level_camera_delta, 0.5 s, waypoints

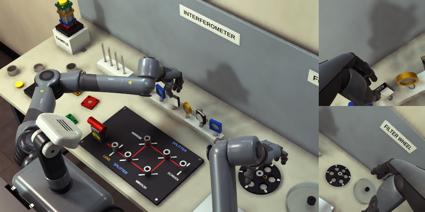R 194 1245 906, 0 100 0, 70 0 72, 96, tips 17 -13 122, 29 106 123, 6 107 125, -18 107 121. L -57 1439 1424, 0 100 0, -62 0 -79, 20, tips 17 -29 124, 25 -65 125, 6 -66 124, -13 -40 67. Base. Camera 2424, -6 73 68, 100 8 0

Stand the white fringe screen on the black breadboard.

R500500500 L499525499500501500489t500496500i500505499m500510500r500500500 B500500501
